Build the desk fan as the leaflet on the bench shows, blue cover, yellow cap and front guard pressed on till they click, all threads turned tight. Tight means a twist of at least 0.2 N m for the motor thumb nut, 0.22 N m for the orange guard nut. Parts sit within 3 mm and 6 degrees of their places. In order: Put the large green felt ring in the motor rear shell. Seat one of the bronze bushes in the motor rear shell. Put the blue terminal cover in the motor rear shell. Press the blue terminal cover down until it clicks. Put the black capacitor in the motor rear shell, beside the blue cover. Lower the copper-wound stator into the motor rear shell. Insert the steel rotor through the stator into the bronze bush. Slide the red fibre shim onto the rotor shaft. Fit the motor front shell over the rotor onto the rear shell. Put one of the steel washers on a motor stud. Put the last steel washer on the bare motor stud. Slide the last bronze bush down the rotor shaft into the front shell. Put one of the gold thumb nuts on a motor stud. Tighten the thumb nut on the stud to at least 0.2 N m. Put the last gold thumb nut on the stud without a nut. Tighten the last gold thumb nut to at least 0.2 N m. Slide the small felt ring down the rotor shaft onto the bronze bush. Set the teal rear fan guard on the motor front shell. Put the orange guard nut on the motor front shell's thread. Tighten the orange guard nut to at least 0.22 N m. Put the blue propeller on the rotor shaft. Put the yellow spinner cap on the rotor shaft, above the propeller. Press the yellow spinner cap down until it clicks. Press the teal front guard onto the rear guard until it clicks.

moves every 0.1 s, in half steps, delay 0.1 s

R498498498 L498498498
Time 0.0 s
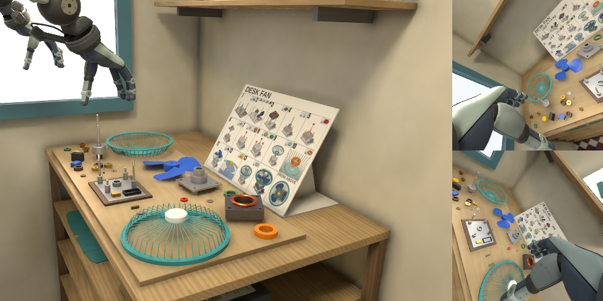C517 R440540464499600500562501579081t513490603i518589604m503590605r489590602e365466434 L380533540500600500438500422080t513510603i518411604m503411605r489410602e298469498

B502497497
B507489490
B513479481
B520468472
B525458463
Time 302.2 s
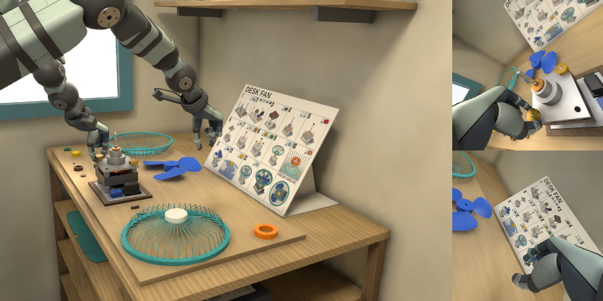C517 R489575507499600500568501574017t512519604i513560606m505537562r491534555e446493432 L417591524499600500447499415009t514476604i512445605m505463559r492466553e385482516

L498498500500586498500t500490498i502512497r500500498
L498498500500558498500t500496499i501505499m500500501r499500500
Lt500501500i500500499r500500501
L498498498500480502500i500499500
L497498496500442502500t499500500i500499500
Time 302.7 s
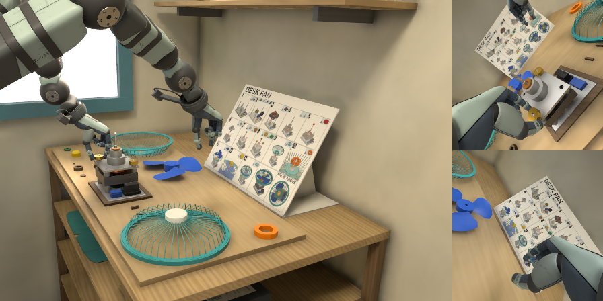C517 R489575508499600500568501574017t512519604i513560606m505537562r491534555e446493432 L417590524500600499413499451012t514478605i513444605m506463559r492466552e375482536

L499498496502418500500t499501500i500499500r500500501
L500498498502402500500i500499500
L498500498500392500500
L498500498500388500500e538532466
L496500501500388500500
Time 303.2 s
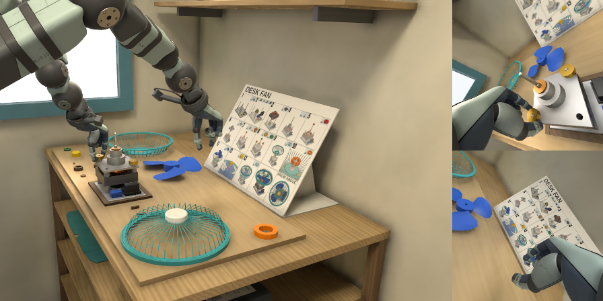C517 R489575507499600500568501574017t512519604i513560606m505537562r491534555e446493432 L417591524499600499477499403014t513479605i513442606m506463559r492466553e386483514

L496500501500388500500i500499500m500500501
L496500499500400502500t499497500i500503500m500500504r500500503
L495498497500438502500i500506500
L496498499500488500500t499499500
L496498501500546500500t500496499i500505499
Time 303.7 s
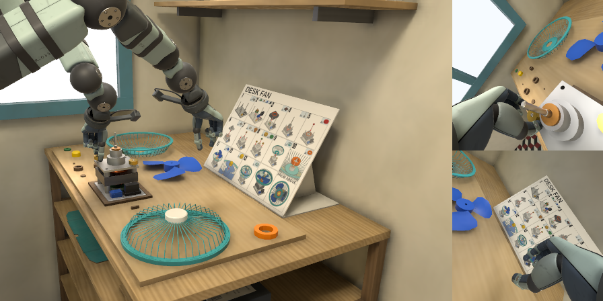C517 R490575507499600500568501574017t512519604i513560606m505537562r491534555e446493432 L417590524500600499553499415012t513478605i512444606m506463562r492466555e393491513

L496500501500592500500t501491498i501508497m500500498r500500498
L498500500500610500500t501486496i502512496m500500497
L498498500500614498500r500500497e469466518
L498498500500612498500i502513496m500500497
L498498500498608500500r500500498
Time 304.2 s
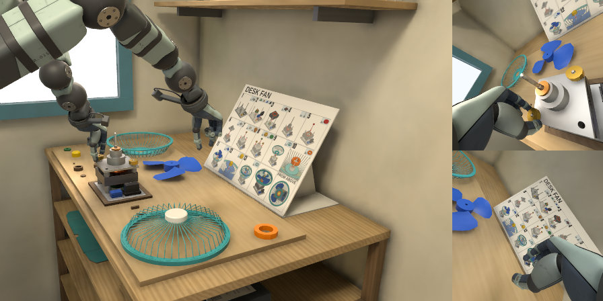C517 R489575507499600500568501574017t512519604i513560606m505537562r491534555e446493432 L417591524499600500471499404010t513476604i512445605m506463560r492466553e387484513

L498498500500600500500m500500497r500500498
L498498500500592498500
L500498500500568498500t500494499i501507499m500500499
L500498500500534498500t500501500i500501500m500500502r500500501
L498498498500494500500i500499500m500500502
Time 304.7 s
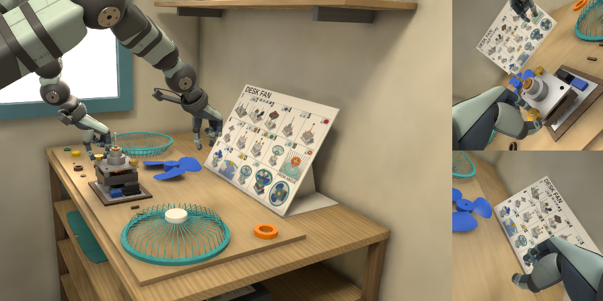C517 R489575508499600500568501574017t512519604i513560606m505537562r491534555e446493432 L417591524499600499413499452010t514477605i512445606m506463557r492466551e377481533

L498498498500452502500e536500434
L499498496502424502500t499500500i500499500
L499498496502406500500t500501500i500499500
L498500498500396500500
L498500500500388500500e535530460
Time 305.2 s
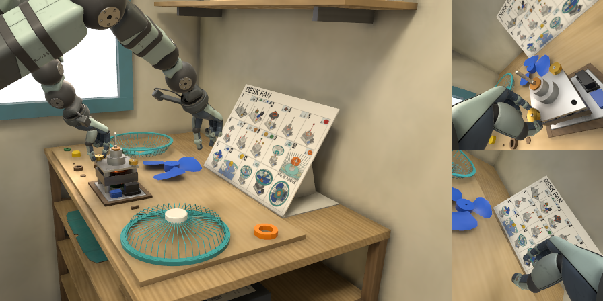C517 R489575507499600500568501574017t512519604i513560606m505537562r491534555e446493432 L417590524499600499452499412013t513478605i512442606m506463559r492466552e384481517

L498500500500388500500
L496498501502388500500m500500501r500500501
L496498499500392500500t499499500i500503500m499501504r500500504
L495500497500424500500t499499500i500506500
Li500503500r500500502
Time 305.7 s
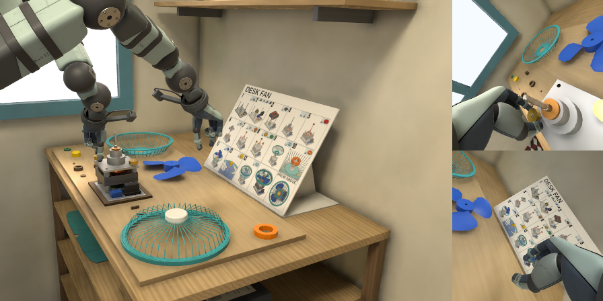C517 R489575507499600500568501574017t512519604i513560606m505537562r491534555e446493432 L418590524500600499548499412013t513479605i512443606m505464561r492466554e392490512

L496500501500530500500t500495499i501507498m500499500
L496498501500582500500t500493498i501508497m500500497r500500497
L498498500500608500500t500494499i501505498
L498498500500614500500m500500497e472466512
L498498500500612500500i501506499m500500497r500500498
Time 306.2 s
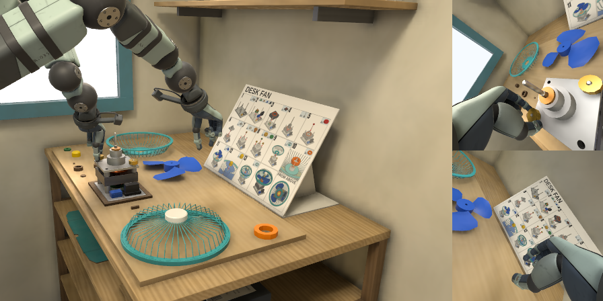C517 R489575507499600500568501574017t512519604i513560606m505537562r491534555e446493432 L417591524499600499498499400010t513477604i513444605m505464560r492466553e389486511

L498498500500610500500r500500498
L498498500500602498500m500500498r500500498
L498498500500594498500i501507498m500500498r500499498
L498498500500578498500t499494498
L498498500500544498500i501508498m500499498r500499498
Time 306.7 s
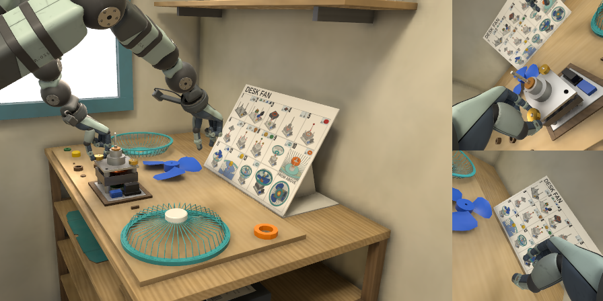C517 R489575507499600500568501574017t512519604i513560606m505537562r491534555e446493432 L417591524499600500418499442010t513477605i513444605m505463556r492465550e380480525

Lt499493498
Li501508498m500499498r500499498
Lt499491498i501509498
Lt500494499i501506499
L498498500500502500500t500499500i500501500m500500501r500501501
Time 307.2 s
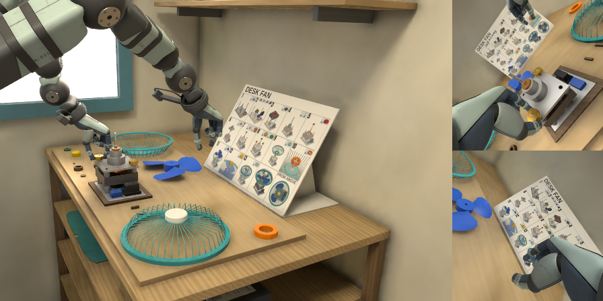C517 R489575507499600500568501574017t512519604i513560606m505537562r491534555e446493432 L417591524500600500412500453011t513477604i512445605m505462553r492464548e376481534

L498498500500492502500t500501500i500499500e505508503
L498498498500458502500t500501500e530510467
L498498498500428500500t500501500i500499500
L499498496502408500500
L499498496502396500500e544520426
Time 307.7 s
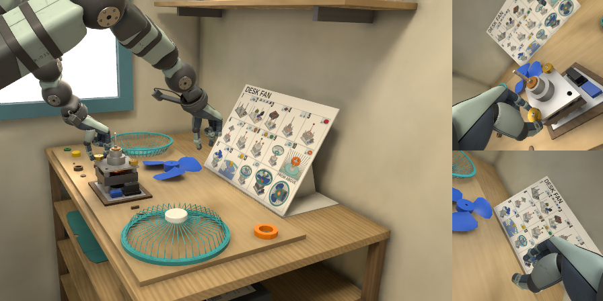C517 R489575508499600500567501574017t512519604i513560606m505537562r491534555e446493432 L417591524499600499434499425013t513479604i512443606m505462554r492465549e381482527

L498500498500390500500
L496500501500388500500
L496500501500388500500m500501501r500500501
L496500499500388500500t499499500i500502500m500501505r500501506
L495500497500416500500t499496500i500506500m500501508r500501507
